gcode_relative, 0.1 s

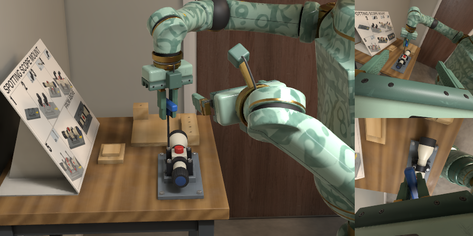R 503 -72 154, 1 -4 -100, -91 -42 1, 15. L 396 286 327, 19 -96 -18, -97 -21 10, 110. Base. Camera 510 1241 666, -2 -93 -37, -100 3 -1

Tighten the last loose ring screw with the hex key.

T1 G91 G1 X-0.5 Y-0.2 Z0.0 A-0.1 B-0.1 C-12.8 S0.0
